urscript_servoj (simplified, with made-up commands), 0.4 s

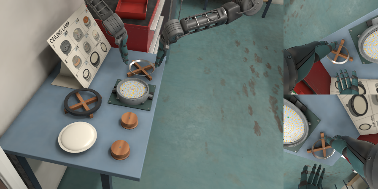R joints -8 27 -50 111 40 -90 130, 143 -15 129, -42 75 -50, -16 -61 -77, 40, tips 68 88 87, 33 138 103, 5 148 108, -22 140 103. L joints -25 36 -42 121 36 -67 157, 131 37 131, 8 -86 -50, 50 -40 77, 41, tips 69 -88 86, 34 -138 103, 6 -148 108, -22 -139 103. Torso joints 622. Base. Camera 1098 371 825, -68 -25 -69, -39 92 5
right: servoj([-0.1422, 0.4773, -0.8705, 1.9400, 0.6968, -1.5638, 2.2744])
right: rq_move(149)
right: set_thumb([0.068, 0.088, 0.087])
right: set_index([0.033, 0.138, 0.103])
right: set_middle([0.005, 0.148, 0.108])
right: set_ring([-0.022, 0.140, 0.103])
left: servoj([-0.4407, 0.6304, -0.7417, 2.1047, 0.6342, -1.1761, 2.7345])
left: rq_move(147)
left: set_thumb([0.069, -0.088, 0.086])
left: set_index([0.034, -0.138, 0.103])
left: set_middle([0.006, -0.148, 0.108])
left: set_ring([-0.022, -0.139, 0.103])
set_torso([0.622])
set_base([0.000, 0.000, 0.0000])

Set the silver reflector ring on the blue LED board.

right: servoj([-0.1403, 0.4566, -0.8797, 1.8656, 0.6838, -1.5169, 2.2410])
right: rq_move(147)
right: set_thumb([0.069, 0.087, 0.087])
right: set_middle([0.006, 0.148, 0.108])
right: set_ring([-0.022, 0.139, 0.103])
left: servoj([-0.4300, 0.6021, -0.7513, 2.0232, 0.6357, -1.1336, 2.6949])
left: rq_move(148)
left: set_thumb([0.069, -0.087, 0.086])
left: set_index([0.033, -0.138, 0.102])
left: set_ring([-0.022, -0.140, 0.104])
